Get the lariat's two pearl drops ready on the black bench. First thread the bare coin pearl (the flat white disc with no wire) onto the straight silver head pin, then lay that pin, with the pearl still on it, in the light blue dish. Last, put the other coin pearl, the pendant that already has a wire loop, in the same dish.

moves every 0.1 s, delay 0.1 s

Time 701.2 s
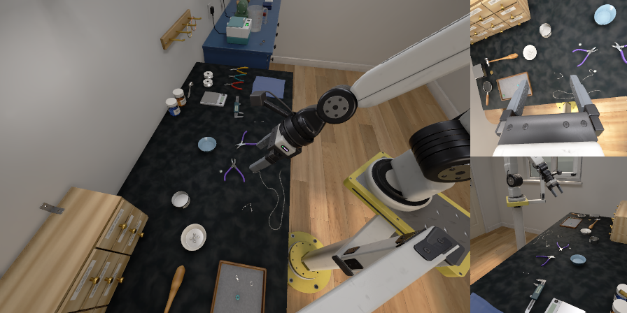C556 R515589310441581502527517595068

hold
R500502504502498499500
R501505509504496497500
R501509516507492495500
R502511523509488493500
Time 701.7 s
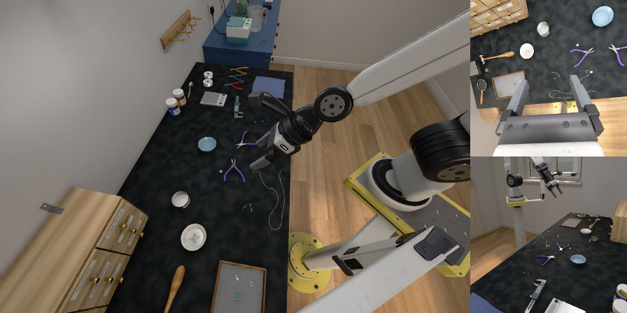C556 R515590312443582503523513597068

R502514528511484491500
R502517533513479489500
R502519536514474488500
R503520538514471488500
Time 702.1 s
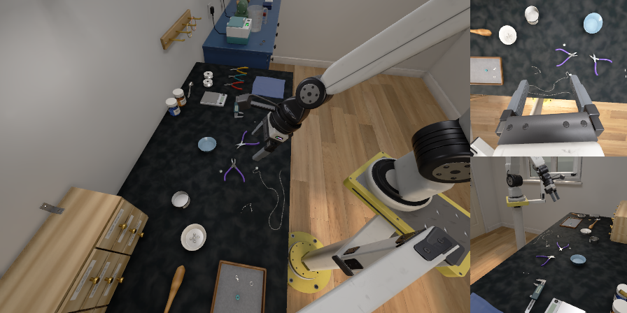C556 R516596325454589504497494600068

R503520539513468488460
R503520540512464487460
R503520540511461487460
R503521540510458488474
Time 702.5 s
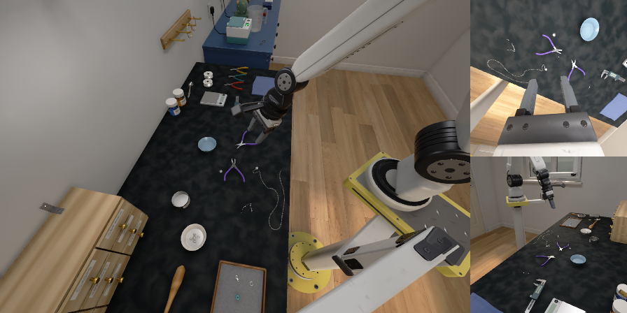C556 R517605342470595502448482583028

R503521540509456489500
R503520540507455490500
R503520539505455490500
R503520538504455490500
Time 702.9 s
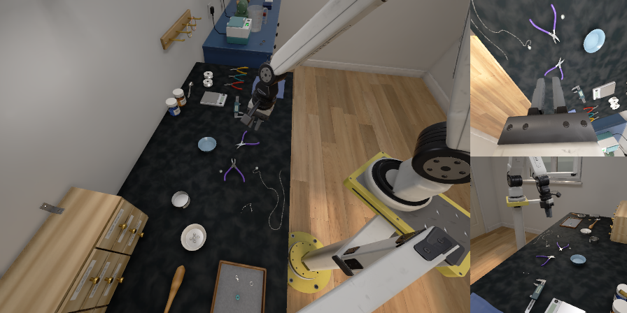C556 R518614359485599498406487532012

R503520538503454491500
R503520538502454491500
R503520539501454491500
R503520539499454491500
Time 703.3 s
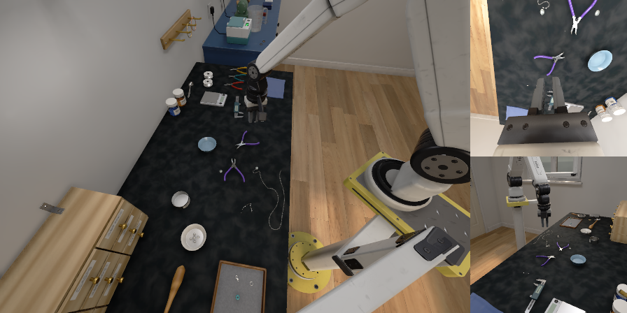C556 R519622375501600497406500466012

R503521539498455491500
R504523540497455491500
R504524541496455491500
R504525541495457491500
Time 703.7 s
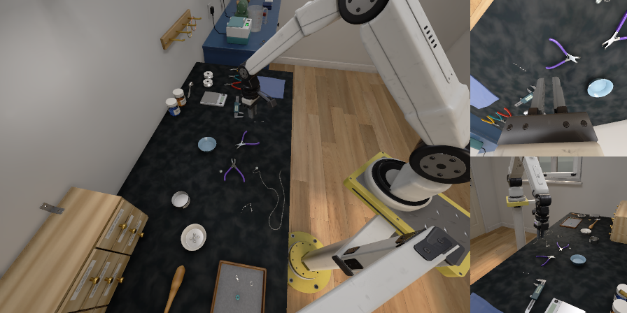C556 R520632392516599499448507415012

R504525540495460491500
R505525537495465492500
R505525532496472493500
R506526526498484496500
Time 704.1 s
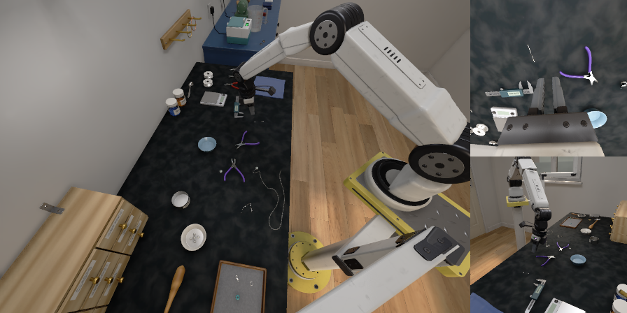C556 R522642409527596503501503400012

R506526518499494499500
R507524510499499499500
R506520503
R505516500500501499500
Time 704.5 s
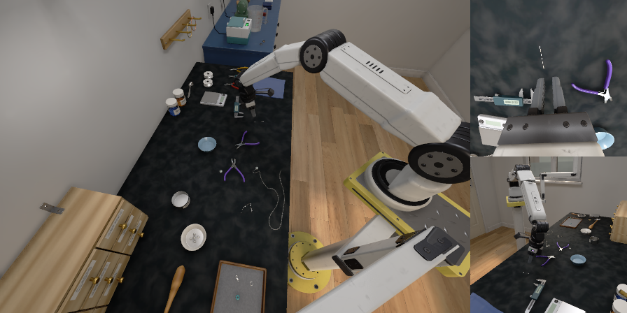C556 R525653415530595504511500401012

R503511500
hold
hold
R500500500
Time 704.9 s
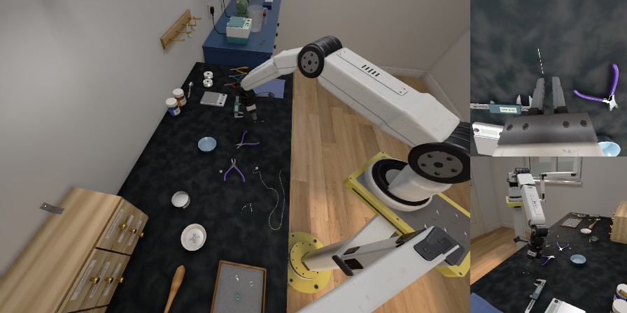C556 R526657415531595504510501401012

hold
R501503501499500500500
R501511506499498500500
R503519509500497500500
R504522508500497500500
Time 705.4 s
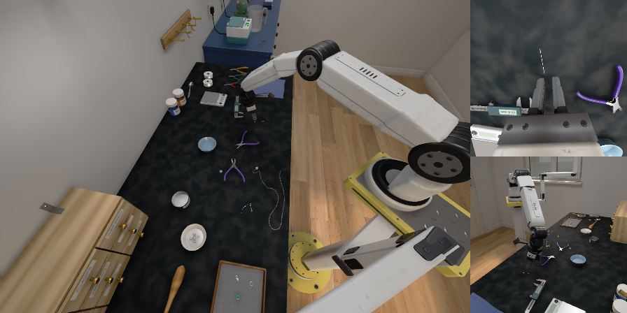C556 R526660417531595503512500401012

R504520506
R503515503
R502509501
R501504501
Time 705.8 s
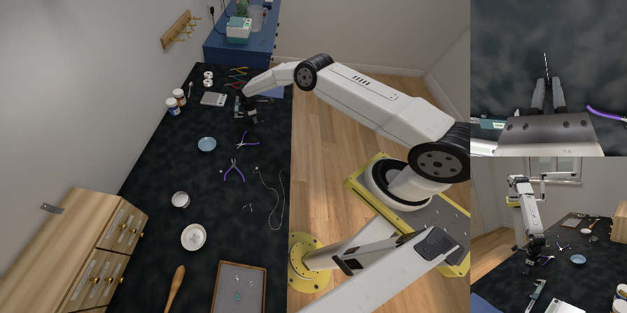C556 R528667419531595504514500401012

hold
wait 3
R501501500501500500488
hold
R500501500500500500500
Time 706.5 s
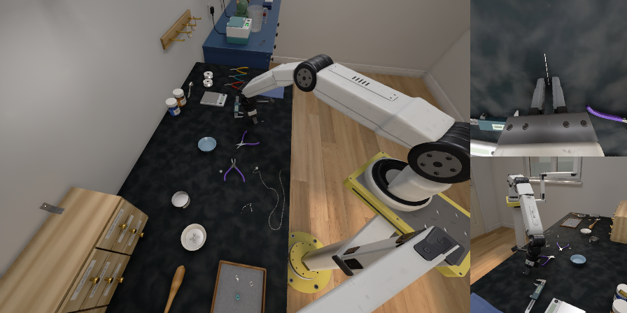C556 R528668419531595504514500401004

hold
hold
hold
R500491499
R498482497500501500500
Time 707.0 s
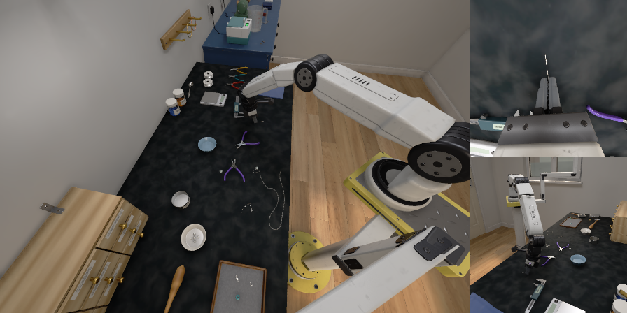C556 R528668419531595504514500401001

R488479484500510500500
R478484468500521500500
R469490456500533499500
R464496449499542499500
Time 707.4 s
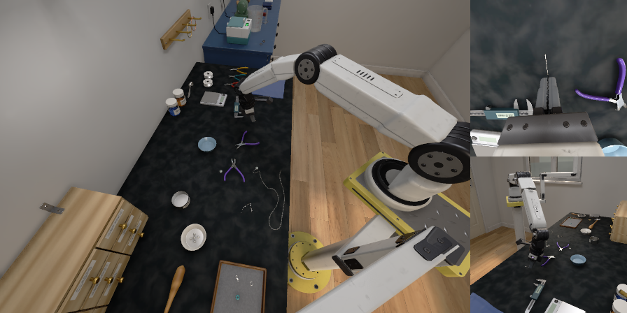C556 R523660412531595500499500400001

R462499446499547500500
R463500447500548500500
R463500447499549499500
R462500447499549500500
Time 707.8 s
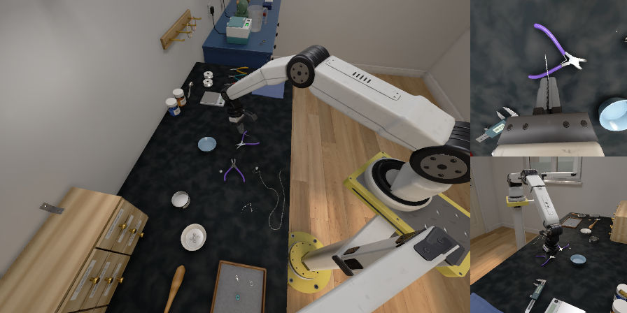C556 R508659390525595481438500421001

R463500447499546500500
R465501449499541500500
R470505457499531500500
R476510468500520500500
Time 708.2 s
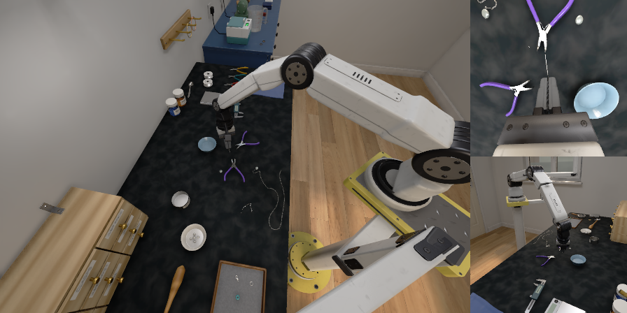C556 R493659367508594468403500476001

R486514482500510501500
R495515493
R500510499
R500504500500500500500
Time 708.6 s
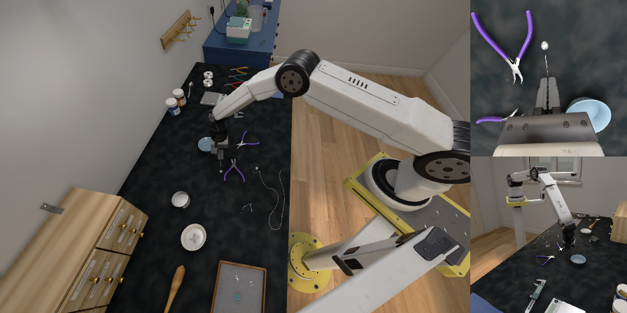C556 R486665358502594467400500495001

hold
hold
R500492501
R500486500
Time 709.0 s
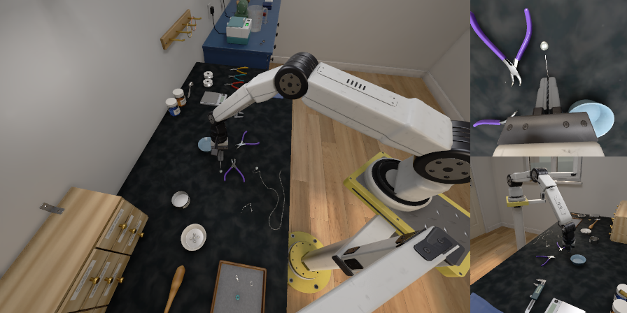C556 R486666358502594467400500495001

R500496500
R500510500
R500511500
hold
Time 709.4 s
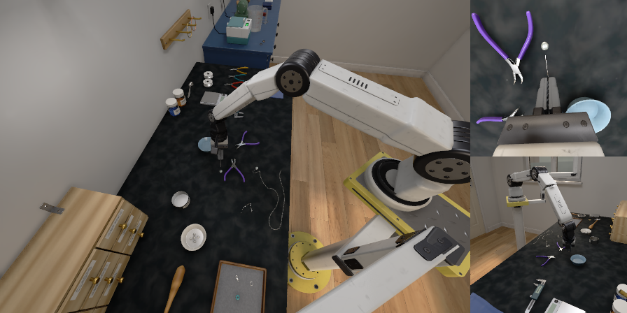C556 R486665358502594467400500495001

hold
hold
R500492500
R500487500
R500496500
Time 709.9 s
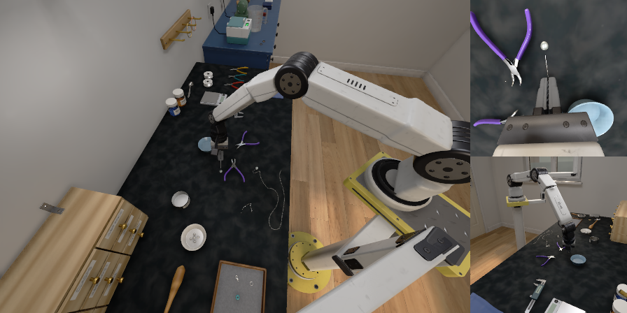C556 R487665358502594467400500495001

R500510500
R500511500
hold
hold
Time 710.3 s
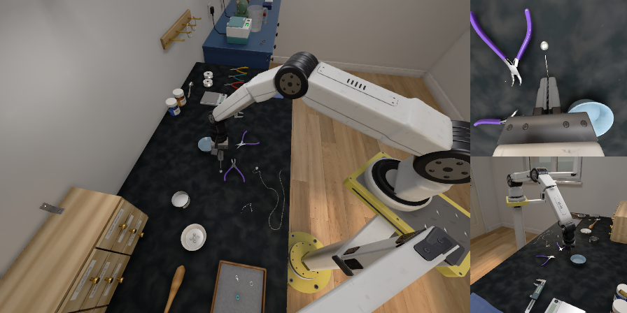C556 R486666358502594467400500495001

R502500501
R504500501500501500500
R503500499500506500500
R501500496500510500500
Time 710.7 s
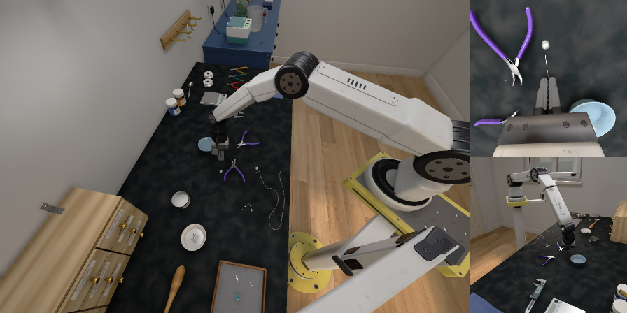C556 R487666358502594467400500495001

R502501495500513500500
R504501496500513500500
R505501497500513500500
R504500497500514500500
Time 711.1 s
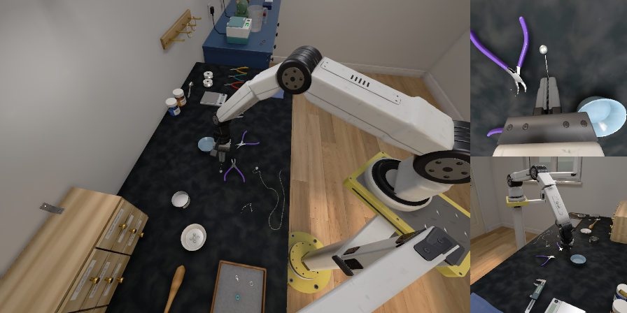C556 R488666357496594467401500512001

R504500496500514500500
R505501496500513500500
R505501497500513500500
R505501497500513500500
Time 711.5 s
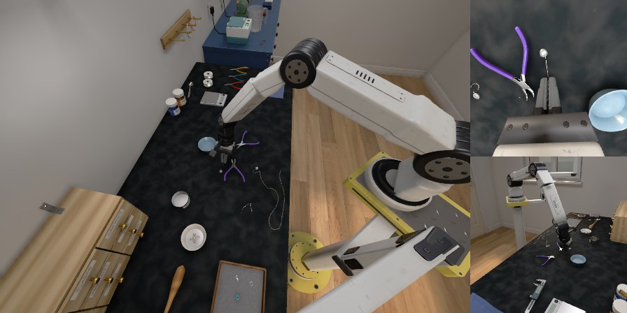C556 R490666355490594469405500532001

R505500496500513500500
R504500496500513500500
R504501497500513500500
R505501497500513500500
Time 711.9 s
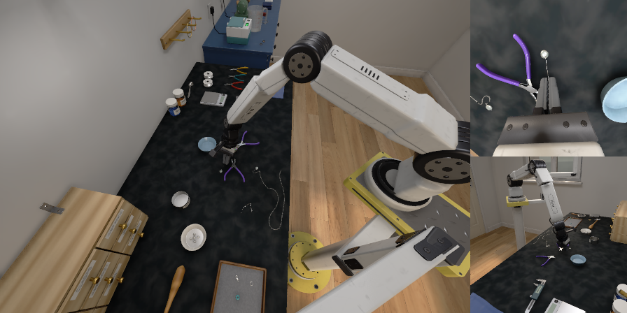C556 R492666354484594471413500550001

R505500497500513500500
R505501497500513500500
R505501496500513500500
R505501496500514500500
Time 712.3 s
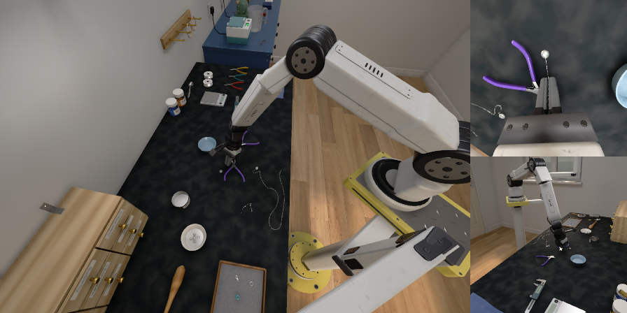C556 R494667353478594475425500566001

R505501497500514500500
R505502497501513500500
R506502497501513500500
R506502496500513500500
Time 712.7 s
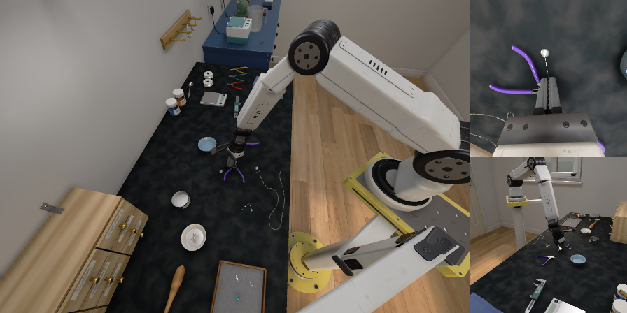C556 R496667351473594480439499579001

R506502496500513499500
R505501497500512499500
R503501498500508500500
R501500499
